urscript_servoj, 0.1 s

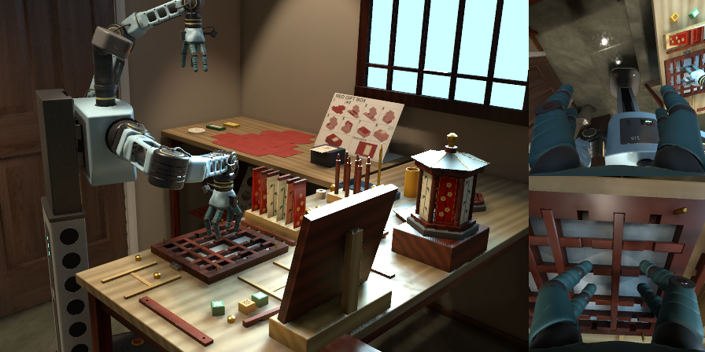R joints 67 91 -81 135 80 -81 24, 324 -322 50, -1 -1 -100, 93 36 -2, 62, tips 19 -40 132, 19 38 132, -19 38 132, -19 -39 132. L joints 164 11 -135 64 -20 111 -54, 395 113 503, 0 0 -100, 0 -100 0, 112, tips 19 66 131, 19 -66 131, -19 -66 131, -19 66 131. Torso joints 666. Base. Camera -323 -1882 765, 43 85 -30, 89 -45 2
servoj([1.1677, 1.5845, -1.4104, 2.3554, 1.4028, -1.4122, 0.4229]) # right
rq_move(114) # right
set_thumb([0.019, -0.040, 0.132]) # right
set_index([0.019, 0.038, 0.132]) # right
set_middle([-0.019, 0.038, 0.132]) # right
set_ring([-0.019, -0.039, 0.132]) # right
servoj([2.8589, 0.1854, -2.3491, 1.1090, -0.3533, 1.9376, -0.9491]) # left
rq_move(0) # left
set_thumb([0.019, 0.066, 0.131]) # left
set_index([0.019, -0.066, 0.131]) # left
set_middle([-0.019, -0.066, 0.131]) # left
set_ring([-0.019, 0.066, 0.131]) # left
set_torso([0.666])
set_base([0.000, 0.000, 0.0000])

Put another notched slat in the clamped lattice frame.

servoj([1.2336, 1.4018, -1.3384, 2.2763, 1.4838, -1.6252, 0.2306]) # right
rq_move(51) # right
set_thumb([0.019, -0.052, 0.131]) # right
set_index([0.019, 0.053, 0.131]) # right
set_middle([-0.019, 0.053, 0.131]) # right
set_ring([-0.019, -0.053, 0.131]) # right
servoj([2.8561, 0.1845, -2.3497, 1.1058, -0.3541, 1.9380, -0.9507]) # left
set_base([0.000, 0.000, -0.0002])
